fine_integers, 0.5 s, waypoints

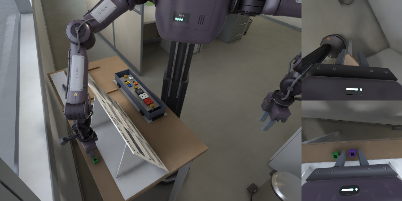R 484 -358 25, 0 -1 -100, -71 -70 1, 38. L 348 367 264, 0 0 -100, 100 0 0, 38. Base. Camera 919 -41 830, -72 -8 -69, -17 98 6
48374,-35832,2545,28936,-12057,36,3778,34845,36730,26402,-22215,-22196,48,3778,0,0,0

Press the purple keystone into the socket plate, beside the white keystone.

48291,-35847,2584,28982,-12073,15,0,34844,36731,26392,-22211,-22189,38,3778,-14,-7,-1
